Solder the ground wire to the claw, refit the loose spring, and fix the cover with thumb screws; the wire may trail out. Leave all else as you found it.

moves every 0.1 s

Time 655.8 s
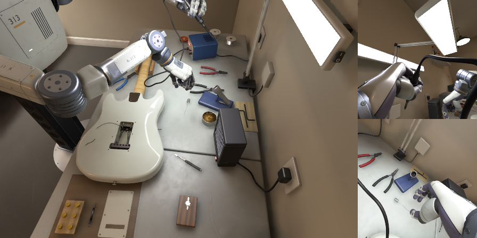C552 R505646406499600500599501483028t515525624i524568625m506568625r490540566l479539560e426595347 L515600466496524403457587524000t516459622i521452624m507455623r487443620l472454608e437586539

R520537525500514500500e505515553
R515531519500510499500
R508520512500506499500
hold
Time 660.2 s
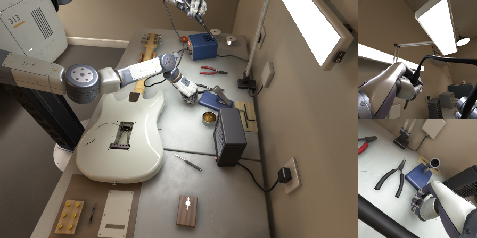C552 R512676414500600500595500470009t515534624i524557625m506557625r490540563l479539557e425609369 L515600466496524403457587524000t516459622i521452624m507455623r487443620l472453608e437586539

Ri499493498r500500497
Rr500500497l500500498
Rm499494497r500500497l500500498
hold
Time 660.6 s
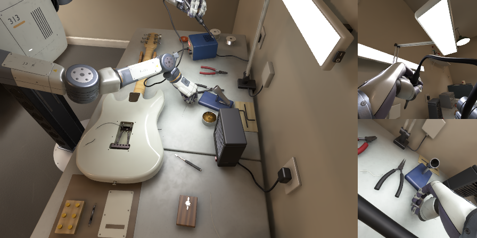C552 R512676414500600500595500470008t515533624i524557626m507557625r490540560l479539554e425609369 L515600465496524403457587524000t516459622i521452624m507455623r487443620l472453608e437586539

Rr500501498l500501498
hold
hold
Rt502511497r499501499l500501499
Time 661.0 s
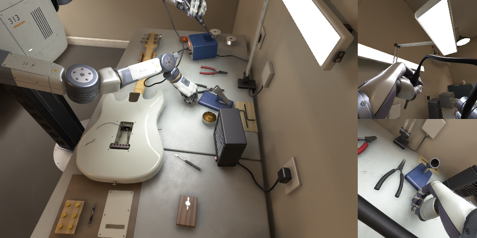C552 R512676414500600500595500470008t515533624i524557626m506557625r490541558l479540552e425609369 L515600465496524403457587524000t516459622i521452624m507455623r487443620l472453608e437586539

hold
hold
R500491500t501512497r500501499l500501499
R500481499
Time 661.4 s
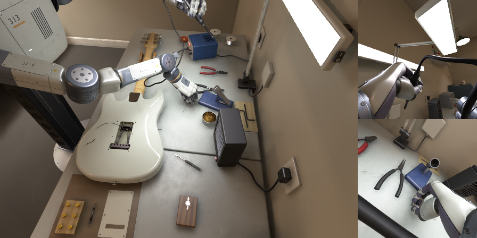C552 R512675414500600500595500470009t515533624i524557626m506557625r490542557l478541551e425609369 L515600466496524403457587524000t516459622i521452624m507455623r487443620l472453608e437586539

R500470497
R499466493
R496458489500498500500
R493452483500495501500e503477464
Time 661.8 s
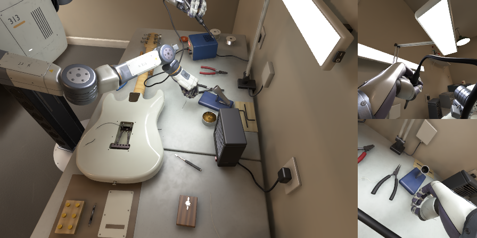C552 R511663412500600500595500470008t515533624i524557626m506557625r490542556l478542551e426604362 L515600466496524403457587523000t516459622i521452624m507455623r487443620l472453608e437586539

R486450478500490501500e500476453
R480452474500486501500e495477446
R476458473500484500500
R478464475500485500500
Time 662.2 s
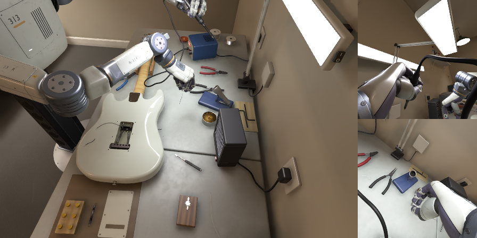C552 R505645403500600500599500485008t515533624i524557626m506557625r490542556l478542551e425596344 L515600465496524403457587524000t516459622i521452624m507455623r487443620l472453608e437586539

R485477484500490501500
R494490493500495501500
R499499500
hold
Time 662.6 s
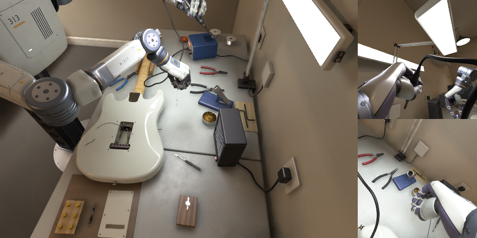C552 R501639399500600500600500494008t515533624i524557626m506557625r490542556l478542551e423594336 L515600465496524403457587524000t516459622i521452624m507455623r487443620l472453608e437586539

hold
hold
R489499495503496500500
R477497489505492499500
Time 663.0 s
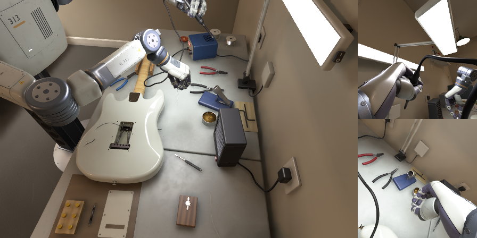C552 R500639399499600501600501496008t515533624i524557626m506557625r490542556l478542551e422594335 L515600466496524403457587524000t516459622i521452624m507455623r487443620l472453608e437586539

R463495480509487498500
R454493476511483498500e462508442
R448493473513481498500e453508439
R446493474513480498500e448505442 L499500498
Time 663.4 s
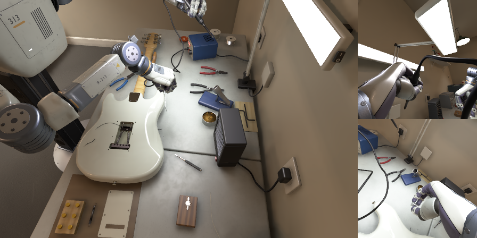C552 R484637391501599513599497515008t515533624i524557626m506557625r490542556l478542551e409597315 L515600465496524403457587524000t516459622i521452624m507455623r487443620l472453608e437586539

R446493474513480498500 L498499488501501501500
R446493474513479498500 L495497475502502503500
R446493473513480498500 L492494458503504505500t502464480i496526485l501503499
R447493473513480498500 L489493448503505506500
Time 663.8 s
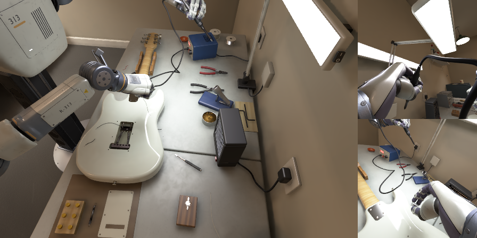C552 R464635383499596529592490539008t515533624i524557626m506557625r490542556l478542551e387599298 L513600458493526404455585526000t516459622i521451624m507455623r487443620l472453608e438586539

R447493473513480498500 L488493442504505506500
R448494474514480498500 L488494441504505507500
R447495474514479498500 L488493441504505507500e517492484
R448498475515478498500 L487493440504505508500
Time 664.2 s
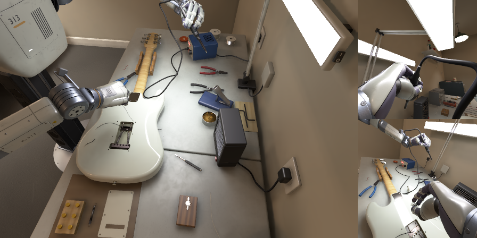C552 R444632374493590543579479558008t515533624i524557626m506557625r490542556l478542551e365599288 L508597436484529406450580533000t516459622i522451625m507455623r487443620l472453608e443584534

R453504478515476497500 L486495440505506508500
R460511482517475497500 L485497441506508510500
R468518488517474497500 L484501442507510513500
R474523492517474498500e501521507 L482504443509512516500
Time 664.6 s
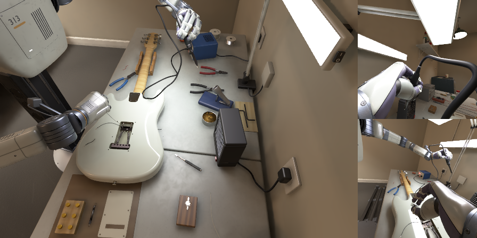C552 R427635368481581556557463573008t515533624i524557626m506557625r490542556l478542551e352603287 L502596414471533410445570544000t516459622i522451625m507455623r487443620l472453608e450581525

R481521496514478498500 L479508445511513518500
R486517498511483498500 L477510447512515520500
R492510499507491499500 L475512449512516521500
L474514449512516521500
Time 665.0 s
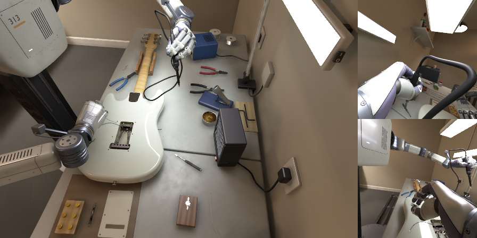C552 R421641367469572562538450578008t515533624i524557626m506557625r490542556l478542551e354610290 L492600394446535423440548564000t516459622i522451625m507455623r487443620l472453608e459575509

R500501500500499500500 L472518450512516520500
Ri499494498m500495498r500501499 L470523453512515519500
L468528457511515516500e512498446
L467532461511514514500
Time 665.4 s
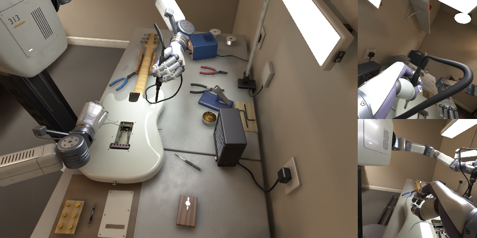C552 R421642367469572561537450578008t515533624i524557626m506557625r490543556l478542551e355610290 L480608377424530442446522581000t516459622i522451625m507455623r487443620l472453608e464572489

L466534465510512512500
L467535468509511511500
L472530475507509508500
L479523481505507506500
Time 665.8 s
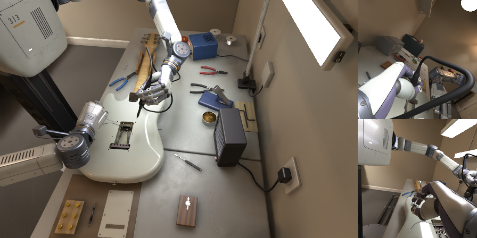C552 R421642367469572561537450578008t515533624i524557626m506557625r490543555l478542551e355610290 L467620366413524458458505590000t516459622i522451625m507455623r487443620l472453608e466576473

L488513490
L495505496
hold
hold
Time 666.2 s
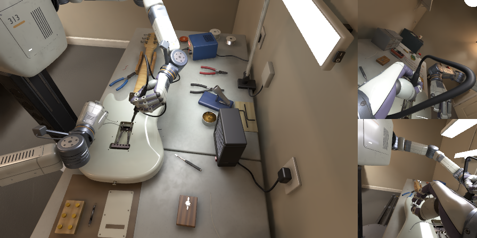C552 R421642367469572561537450578008t515533624i524557626m506557625r490543555l478542551e355610290 L464623363411522461460502592000t516459622i522451625m507455623r487443620l472453608e466578469

hold
R503506499 L497506500
R506511498 L493512501
R508515497 L490516502
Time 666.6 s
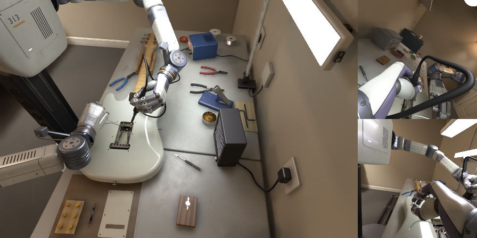C552 R422643367469572562537450578008t515533624i524557626m506557625r490543555l478542551e356611290 L463625364411523461460502592000t516459622i522451625m507455623r487443620l472453608e466580469

R508515497 L491515502
R507513498 L492513501
R506510499 L494511501
R506508500 L496508500
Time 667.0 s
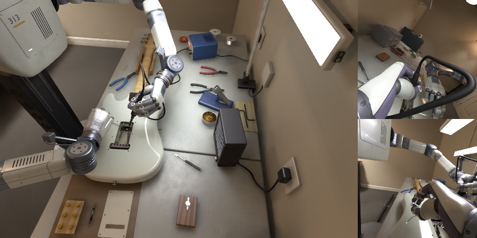C552 R425648366469572562538450578008t515533624i524557626m506557625r490543555l478542551e358613292 L460630364411522461460502592000t516459622i522451625m507455623r487443620l472453608e466583470

R505507500 L497506500
L498504500
hold
hold
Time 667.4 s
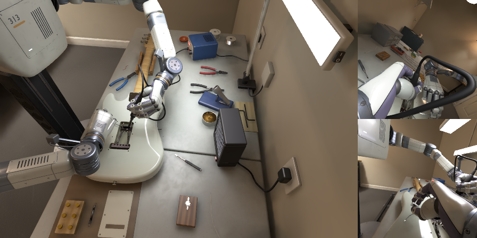C552 R426650366469572561537450578008t515533624i524557626m506557625r490543555l478542551e359614293 L459632364411523461460502592000t516459622i522451625m507455623r487443620l472453608e466584470

Rt502512496
hold
hold
L500502500
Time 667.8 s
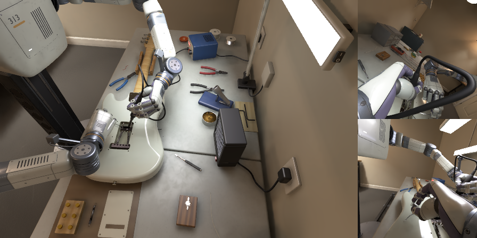C552 R426650366469572561537450578008t516534624i524557626m506557625r490543555l478542551e359614293 L459632364411523461460502592000t516459622i522451625m507455623r487443620l472453608e466584470

L500504500
L500505499
L500504499
hold
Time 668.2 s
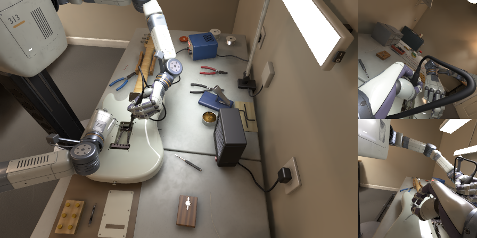C552 R426650366469572561537450578008t516534624i524557626m506557625r490543555l478542551e359614293 L460634364411523461460502592000t516459622i522451625m507455623r487443620l472453608e465585470

L499502500
hold
hold
hold
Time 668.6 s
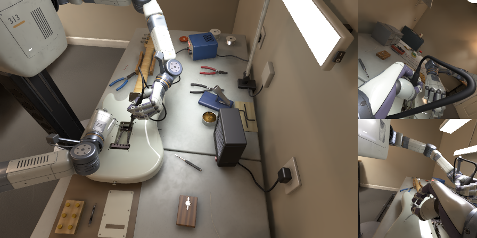C552 R426650366469572561537450578008t516534624i524557626m506557625r490543555l478542551e359614293 L459634364411523461460502592000t516459622i522451625m507455623r487443620l472453608e465585470

hold
hold
hold
L499500500
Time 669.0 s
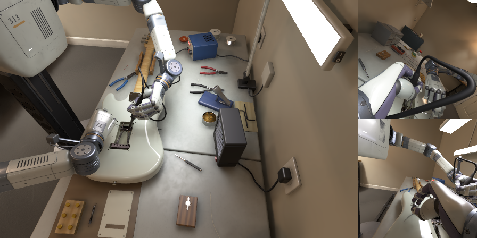C552 R426650366469572561537450578008t516534624i524557626m506557625r490543555l478542551e359614293 L459634364411523461460502592000t516459622i522451625m507455622r487443620l472453608e465585470

hold
L498500501
hold
hold
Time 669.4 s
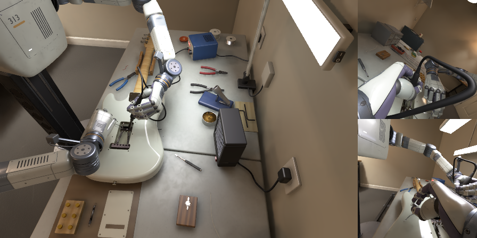C552 R426650366469572561537450578008t516534624i524557626m506557625r490543555l478542551e359614293 L459634364411523461460502592000t516459622i522451625m507455623r487443620l472453608e465585470

hold
hold
hold
hold
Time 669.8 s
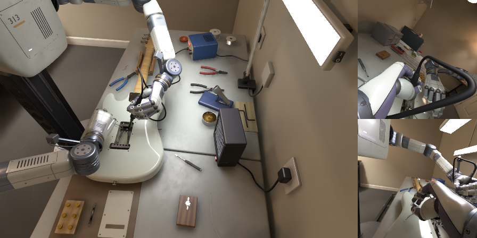C552 R426650366469572561537450578008t516534624i524557626m506557625r490543555l478542551e359614293 L459634364411523461460502592000t516459622i522451625m507455623r487443620l472453608e465585470

hold
hold
hold
Li496527483l502503499
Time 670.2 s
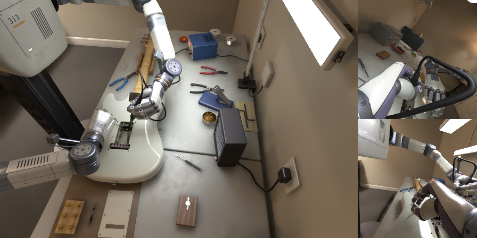C552 R426650366469572561537450578008t516534624i524557626m506557625r490543555l478542551e359614293 L459634364411523461460502592000t516459622i522451625m507455623r487443620l472453608e465585470

hold
hold
hold
hold
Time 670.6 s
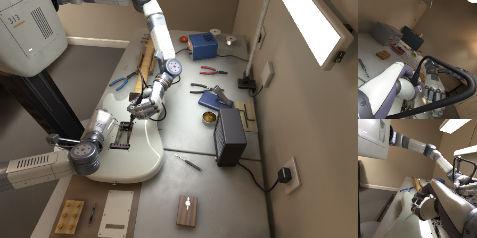C552 R426650366469572561537450578008t516534624i524557626m506557625r490543555l478542551e359614293 L459634364411523461460502592000t516459622i521452624m507455622r487443620l472453608e465585470

hold
hold
hold
hold
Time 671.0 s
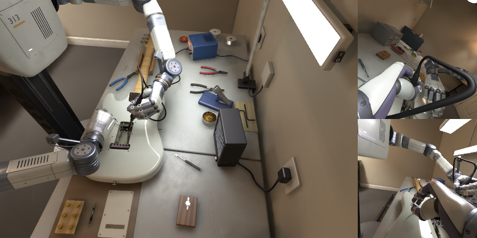C552 R426650366469572561537450578008t516534624i524557626m506557625r490543555l478542551e359614293 L459634364411523461460502592000t516459622i521452624m507455622r487443620l472453608e465585470

hold
hold
hold
hold
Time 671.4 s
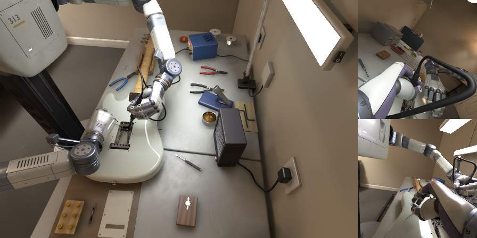C552 R426650366469572561537450578008t516534624i524557626m506557625r490543555l478542551e359614293 L459634364411523461460502592000t516459622i521452624m507455622r487443620l472453608e465585470

hold
hold
hold
hold
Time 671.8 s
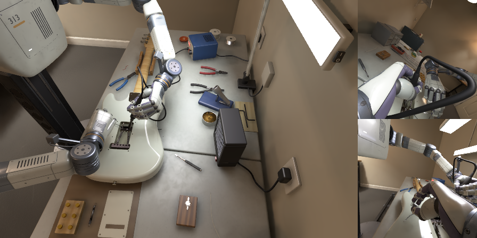C552 R426650366469572561537450578008t516534624i524557626m506557625r490543555l478542551e359614293 L459634364411523461460502592000t516459622i521452624m507455622r487443620l472453608e465585470

hold
hold
hold
hold
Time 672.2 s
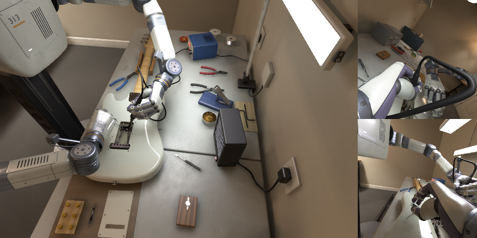C552 R426650366469572561537450578008t516534624i524557626m506557625r490543555l478542551e359614293 L459634364411523461460502592000t516459622i521452624m507455622r487443620l472453608e465585470

hold
hold
hold
hold
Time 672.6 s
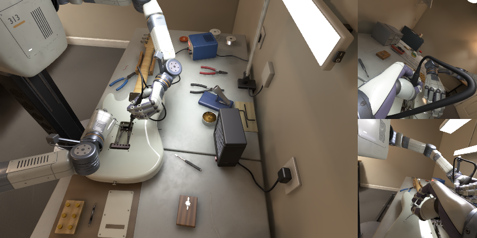C552 R426650366469572561537450578008t516534624i524557626m506557625r490543555l478542551e359614293 L459634364411523461460502592000t516459622i521452624m507455622r487443620l472453608e465585470

hold
hold
hold
hold
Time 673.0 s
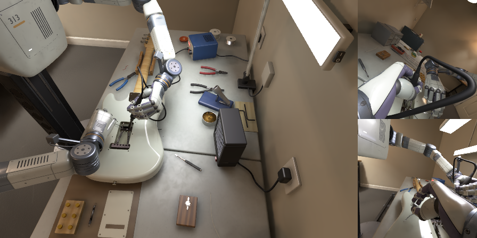C552 R426650366469572561537450578008t516534624i524557626m506557625r490543555l478542551e359614293 L459634364411523461460502592000t516459622i521452624m507455622r487443620l472453608e465585470

hold
hold
hold
hold
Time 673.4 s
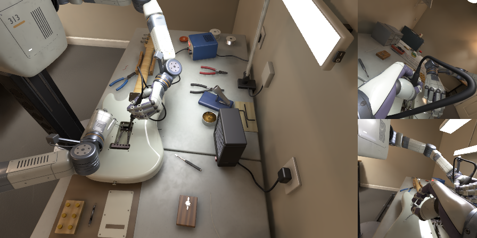C552 R426650366469572561537450578008t516534624i524557626m506557625r490543555l478542551e359614293 L459634364411523461460502592000t516459622i521452624m507455622r487443620l472453608e465585470

hold
hold
hold
hold
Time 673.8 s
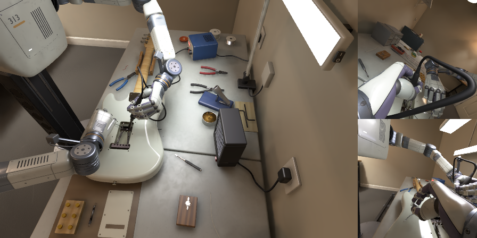C552 R426650366469572561537450578008t516534624i524557626m506557625r490543555l478542551e359614293 L459634364411523461460502592000t516459622i521452624m507455622r487443620l472453608e465585470

hold
hold
Li496526484l501503499
hold
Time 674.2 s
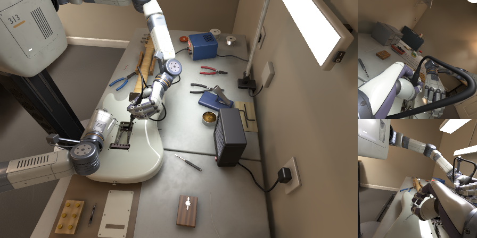C552 R426650366469572561537450578008t516534624i524557626m506557625r490543555l478542551e359614293 L459634364411523461460502592000t516459622i521452624m507455622r487443620l472453608e465585470

hold
hold
hold
hold
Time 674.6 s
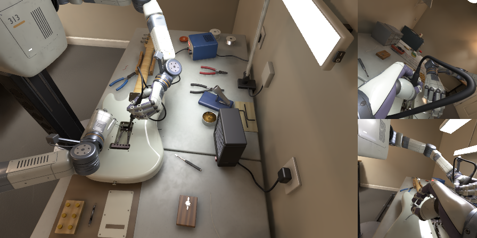C552 R426650366469572561537450578008t516534624i524557626m506557625r490543555l478542551e359614293 L459634364411523461460502592000t516459622i521452624m507455622r487443620l472454608e465585470

hold
hold
hold
hold
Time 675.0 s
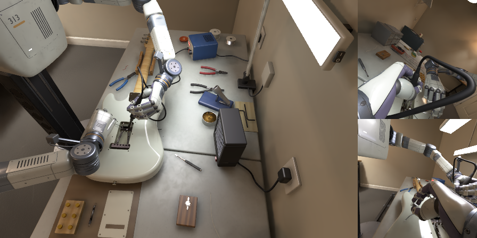C552 R426650366469572561537450578008t516534624i524557626m506557625r490543555l478542551e359614293 L459634364411523461460502592000t516459622i521452624m507455622r487443620l472454608e465585470

hold
hold
hold
hold
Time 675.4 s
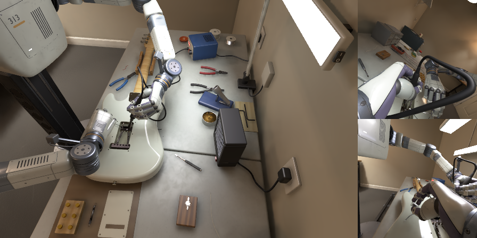C552 R426650366469572561537450578008t516534624i524557626m506557625r490543555l478542551e359614293 L459634364411523461460502592000t516459622i521452624m507455622r487443620l472454608e465585470

hold
hold
hold
hold
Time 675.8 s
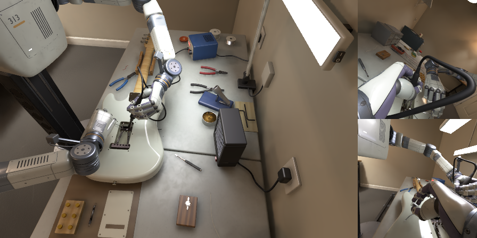C552 R426650366469572561537450578008t516534624i524557626m506557625r490543555l478542551e359614293 L459634364411523461460502592000t516459622i521452624m507455622r487443620l472454608e465585470

hold
hold
hold
hold
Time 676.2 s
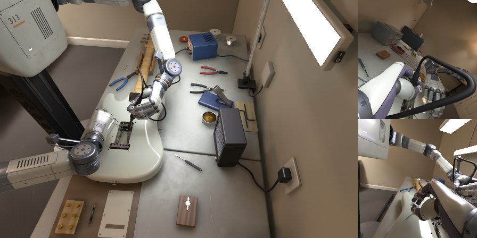C552 R426650366469572561537450578008t516534624i524557626m506557625r490543555l478542551e359614293 L459634364411523461460502592000t516459622i521452624m507455622r487443620l472454608e465585470

hold
hold
hold
R502502500
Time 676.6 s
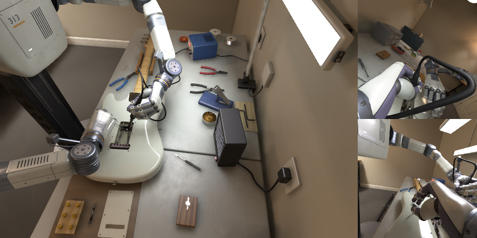C552 R426650366469572561537450578008t516534624i524557626m506557625r490543555l478542551e359614293 L459634364411523461460502592000t516459622i521452624m507455622r487443620l472454608e465585470

R504504500
R505505500
R504505500
R503504500
